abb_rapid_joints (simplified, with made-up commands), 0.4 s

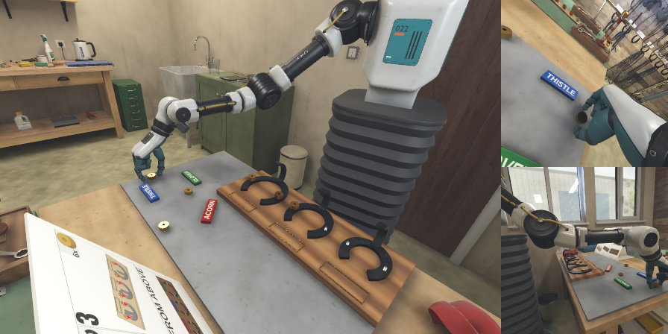R joints 30 36 52 36 -51 -9, 530 -569 25, 0 0 -100, 97 -24 0, 23, tips 15 21 124, 15 73 125, 6 44 74, -10 40 66, -22 39 60. Torso joints 442. Base. Camera 910 48 447, -73 -46 -50, -55 83 5
MoveAbsJ [30.0,35.8,52.0,36.0,-50.8,-9.4], v10, fine, tool0;
g_MoveTo 22.9;
Set_thumb [15.1,20.6,124.3];
Set_index [14.9,73.2,125.1];
Set_middle [5.9,43.7,73.9];
Set_ring [-9.7,40.4,66.4];
Set_little [-21.5,39.3,59.6];
Set_torso [441.6];
Set_base [0.0,0.0,0.0];

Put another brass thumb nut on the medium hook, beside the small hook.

MoveAbsJ [30.0,35.8,52.1,36.0,-50.8,-9.3], v10, fine, tool0;
g_MoveTo 13.8;
Set_thumb [15.2,28.0,124.3];
Set_index [15.0,66.9,125.2];
Set_middle [5.7,44.0,74.3];
Set_ring [-9.7,40.3,65.6];
Set_little [-21.4,39.4,59.6];
Set_base [0.1,0.2,0.0];
